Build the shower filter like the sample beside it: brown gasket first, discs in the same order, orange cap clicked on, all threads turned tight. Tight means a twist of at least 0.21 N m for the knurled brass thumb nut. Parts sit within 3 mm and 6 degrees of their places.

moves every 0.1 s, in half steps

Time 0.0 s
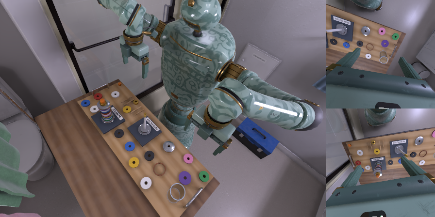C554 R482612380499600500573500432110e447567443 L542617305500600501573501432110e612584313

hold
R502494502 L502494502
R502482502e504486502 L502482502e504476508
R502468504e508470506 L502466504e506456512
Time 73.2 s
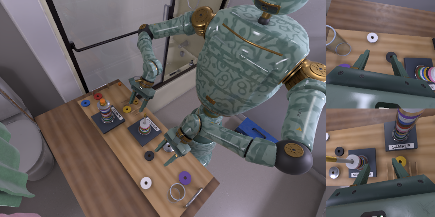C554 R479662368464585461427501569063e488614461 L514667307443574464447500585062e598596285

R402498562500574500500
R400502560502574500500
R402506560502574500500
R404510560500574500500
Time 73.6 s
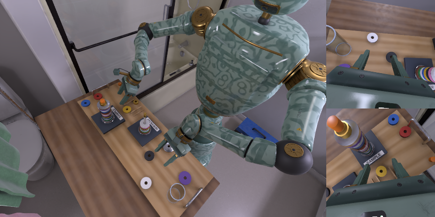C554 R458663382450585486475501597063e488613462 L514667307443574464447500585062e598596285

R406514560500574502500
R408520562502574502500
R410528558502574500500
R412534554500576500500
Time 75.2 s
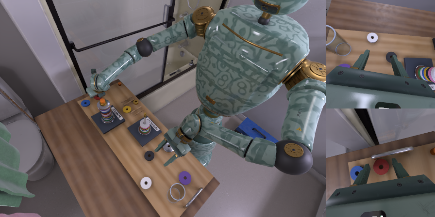C554 R422682401465585539574499567063e488618433 L514667307443574464447500585062e598596285

R498520500
R500512502
hold
hold
R500498500
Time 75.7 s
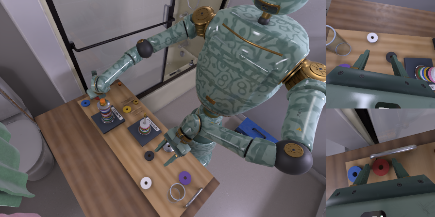C554 R421685401465585539574500567063e488618432 L514667307443574464447500585062e598596285

R500498500500500500476
hold
hold
hold
hold
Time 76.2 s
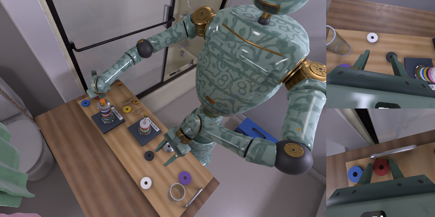C554 R421685401465585539574500567047e488618431 L514667307443574464447500585062e598596285

R502496500500496500500
R502492498500490500500
R502484498500482500500
R502478498500476500500
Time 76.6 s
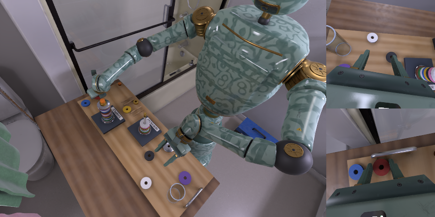C554 R422683401462585536569500573047e488618435 L514667307443574464447500585062e598596285

R504476498500468500500
R504474496500466500500
R506472494500464500500
R510472492500464500500
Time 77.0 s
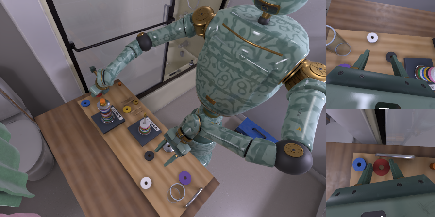C554 R422677399454585526548500588047e487617446 L514667307443574464447500585062e598596285

R512472492500464500500
R512472490500464500500
R514472488500466500500
R516472486498466500500
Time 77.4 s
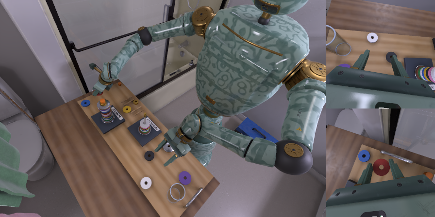C554 R425671397448585512522500597047e487614455 L514667307443574464447500585062e598596285

R520470484500464500500
R524470482500464500500
R528468480500464500500
R534466478500464500500
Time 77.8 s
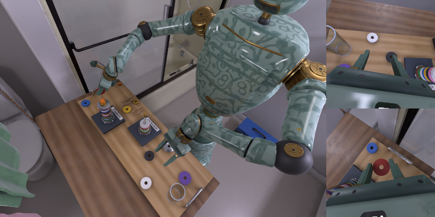C554 R430665393447585497495500600047e487610462 L514667307443574464447500585062e598596285

R538464474500464498500
R544462470500464498500
R550458464500464500500
R554458462498466500500
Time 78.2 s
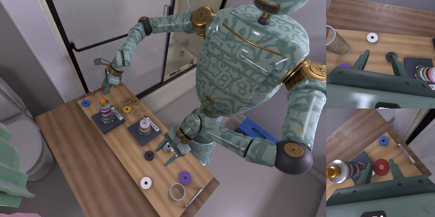C554 R440656387450585483468500595047e487606466 L514667307443574464447500585062e598596285

R562458458500466500500
R566458454500464500500
R570458450500464498500
R572462448500464498500
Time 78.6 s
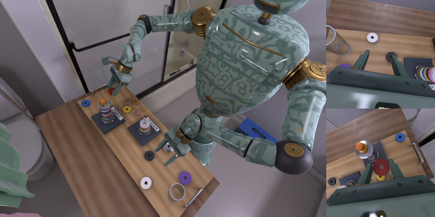C554 R452648378455585472446500584047e486604466 L514667307443574464447500585062e598596285

R574466444500464500500
R578472442500464500500
R578476442500464498500
R578482440500464498500
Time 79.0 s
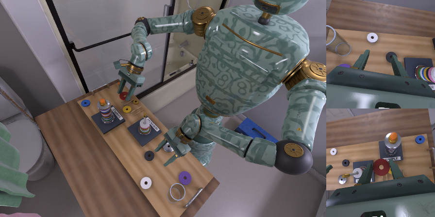C554 R469641366465585461425500567047e484605458 L514667307443574464447500585062e598596285

R578488438498464500500
R578494438498464500500
R574500440500466500500
R566504446500472500500
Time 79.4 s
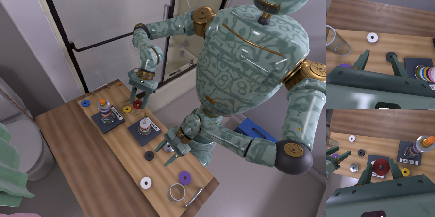C554 R486639352477585452410500544047e483608447 L514667307443574464447500585062e598596285

R548504462500480500500
R528502478498488500500
R512502490498494498500
R504500498
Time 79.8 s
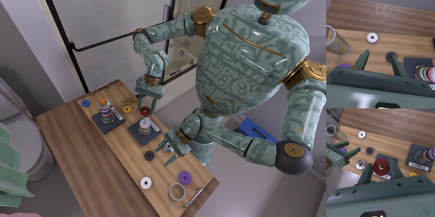C554 R495640345484585449405500531047e484610441 L514667307443574464447500585062e598596285

hold
hold
R500504500
R500508500
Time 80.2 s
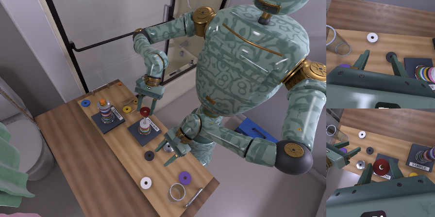C554 R495641345484585449405501531047e484610441 L514667307443574464447500585062e598596285

R500512500
R500518502
R502522502
R502528500
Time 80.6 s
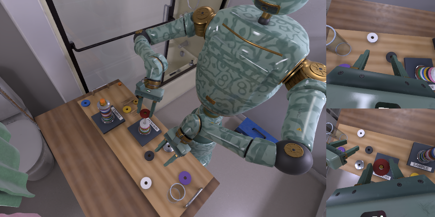C554 R495644345484585449405501531047e485612442 L514667307443574464447500585062e598596285

R500548500
R500564500
R502568502
R500562502500500502500
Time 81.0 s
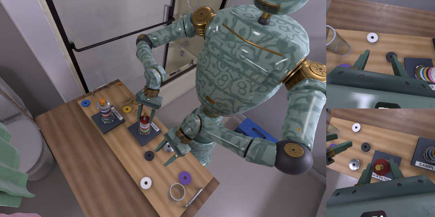C554 R495659345484585449405501531047e488618443 L514667307443574464447500585062e598596285

R502544502
R502526500
R500510500
hold
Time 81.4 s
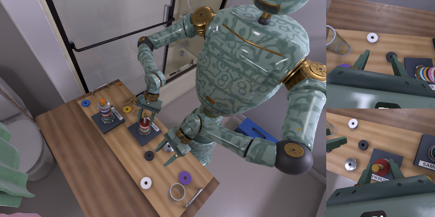C554 R495664345484585449405500531047e489621444 L514667307443574464447500585062e598596285

hold
R500498502500500500515
hold
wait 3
R502498500
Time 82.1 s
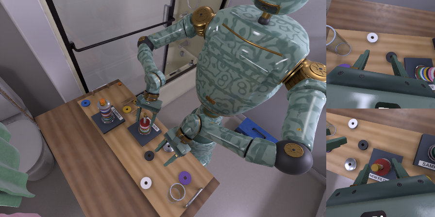C554 R495664345484585449405500531062e489621444 L514667307443574464447500585062e598596285

R502496506 L498502502500502500500
R504492516500502500500 L494504504500504500500
R498488536500506500500 L488510510500510500500
R486484560500512500500 L478520514500518500500
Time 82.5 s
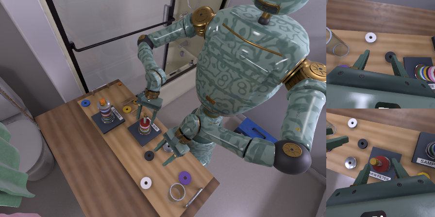C554 R495662349483585450406500533062e489620447 L513668308442574467450500587062e597596286

R466486576500516500500 L468528520500524498500
R442492576500518500500 L462532524500528500500
R424498568500520500500 L464532524500528500500
R414504558500518500500 L468530522500524500500
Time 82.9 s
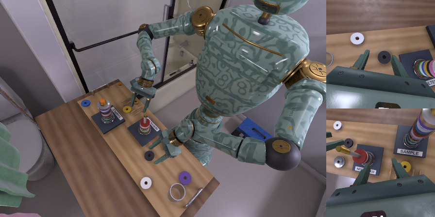C554 R483661365476585452411500546062e488613463 L505675313437574479468500595062e593599289

R408508550500518500500 L474522516500520500500
R404512544502518500500 L484514512500514500500
R402512540500518500500 L492506506
R402512536500518500500 L498502502500502500500
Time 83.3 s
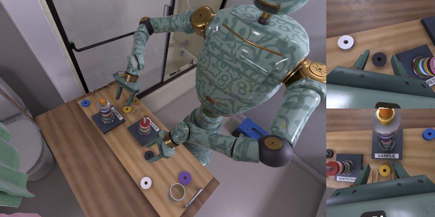C554 R465663373471585456417501556062e489608470 L501678315435574485478501598062e591600291

R402516534500518500500
R400516532500520502500
R400518530500520502500
R400520526500520502500
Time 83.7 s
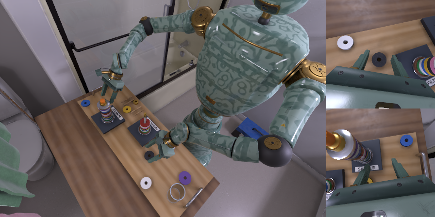C554 R440667381464585461427501568062e488608469 L501678316435574485479500598062e591600291

R400522522500520502500
R402526520500522500500
R406530512500522500500
R414534504500522502500
